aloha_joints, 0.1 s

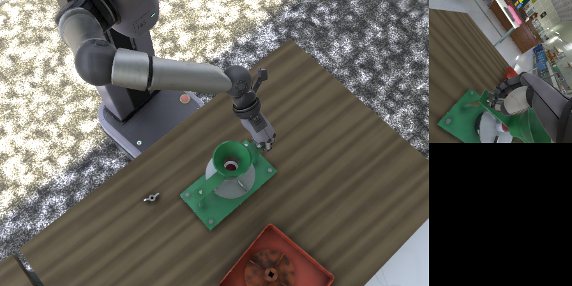R joints 128 23 49 91 88 55 -103, 593 -60 172, 0 0 -100, 98 -17 0, 11, tips 13 26 104, 20 50 105, 5 49 105, -8 36 47. Torso joints 713. Base. Camera 771 -437 1139, -25 28 -93, 74 67 0
[2.231, 0.403, 0.855, 1.587, 1.533, 0.962, -1.801, 0.14, 0.013, 0.026, 0.104, 0.020, 0.050, 0.105, 0.005, 0.049, 0.105, -0.008, 0.036, 0.047, 0.713, 0.000, 0.000, 0.000]

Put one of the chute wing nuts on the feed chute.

[2.223, 0.400, 0.849, 1.590, 1.522, 0.955, -1.784, 0.00, 0.013, 0.037, 0.101, 0.019, 0.046, 0.104, 0.005, 0.044, 0.103, -0.008, 0.036, 0.047, 0.713, 0.000, 0.000, 0.000]
